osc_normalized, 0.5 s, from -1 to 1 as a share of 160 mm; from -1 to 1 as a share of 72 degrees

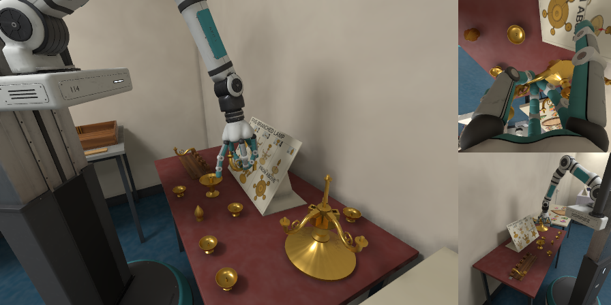R 568 93 217, 16 -13 -98, 77 -61 21, 6, tips 0 -12 145, 94 -30 144, 6 8 146, -6 8 146, -89 -29 145. Base. Camera 629 -553 544, -15 91 -40, 99 14 -7

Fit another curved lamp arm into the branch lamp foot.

[0.142, -0.089, 0.009, 0.051, -0.039, -0.225, 0.88, 0.000, 0.000, 0.000, 0.000, 0.000, 0.000, 0.006, -0.001, 0.000, 0.000, 0.000, 0.000, 0.000, 0.000, 0.000, 0.000, 0.000, 0.000]
